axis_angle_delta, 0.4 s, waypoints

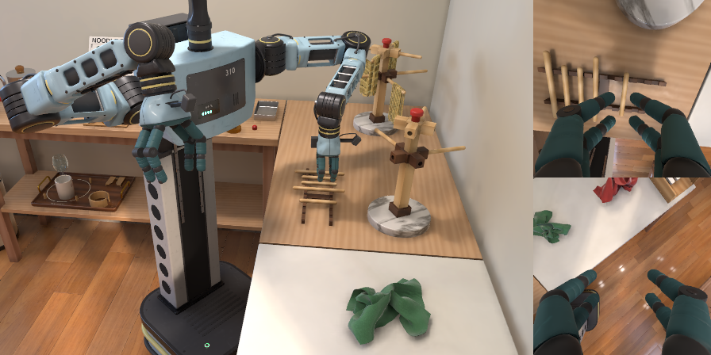R 453 -372 431, 37 -13 -92, 1 -99 14, 66, tips 19 -41 131, 19 41 131, -19 41 131, -19 -41 131. L 328 219 114, 0 1 -100, 71 -70 -1, 19, tips 18 18 131, 19 -17 131, -19 -17 131, -19 18 131. Base. Camera 1120 -798 897, -61 59 -53, 70 72 0

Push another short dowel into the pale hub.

right position: 0.0 0.0 0.0; gripper: 6.6; index: 0.0 0.1 0.0; middle: 0.0 0.0 0.0; ring: 0.0 0.0 0.0
left position: -0.6 -1.1 -4.7; rotation: -0.11 0.01 -0.99 6.0; gripper: 1.8; thumb: 0.0 0.0 0.0; index: 0.0 0.0 0.0; middle: 0.0 0.0 0.0; ring: 0.0 0.0 0.0
base: 0.0 0.0 0.0
